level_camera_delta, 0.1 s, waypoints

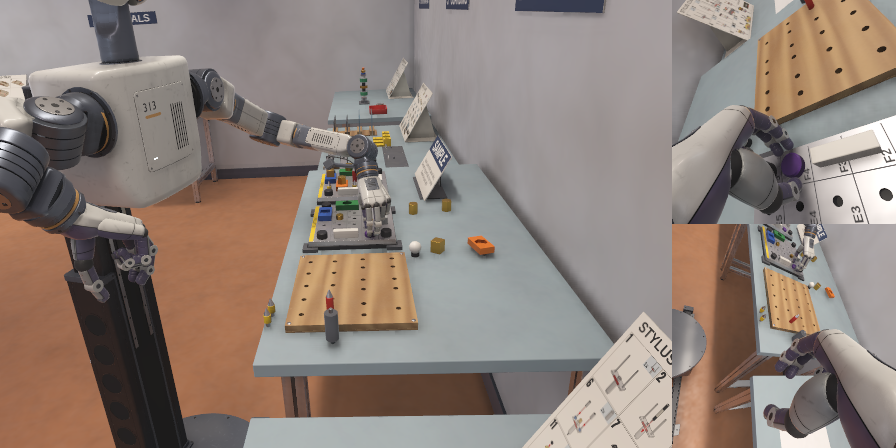R -318 335 622, 0 100 1, 55 0 84, 39, tips 15 20 124, 24 74 126, 6 74 125, -10 40 66, -22 39 59. L 62 558 1283, 0 100 -2, -22 2 97, 33, tips 14 -23 124, 24 -71 125, 6 -71 125, -10 -43 56, -22 -41 51. Base. Camera 589, -2 39 92, 100 5 0

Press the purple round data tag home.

R500500500500500500501t499500500i500500500m500501500r500500500l500500500 L500496500501500499493t501497501i500504500m500505500r500503510l501502508 B500500500
